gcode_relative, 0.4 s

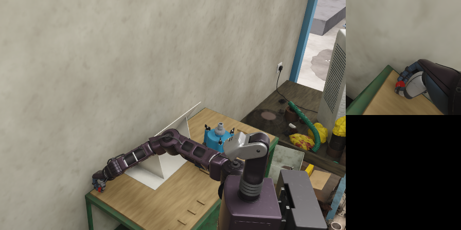R 614 -395 27, 3 -2 -100, 83 -56 3, 12, tips 13 24 105, 20 47 105, 5 49 105, -8 34 49, -18 34 45. Base. Camera 270 825 1238, 2 -84 -54, -100 -6 5

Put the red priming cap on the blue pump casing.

G91 G1 X-1.9 Y0.4 Z32.4 A0.0 B0.0 C0.0 S0.0
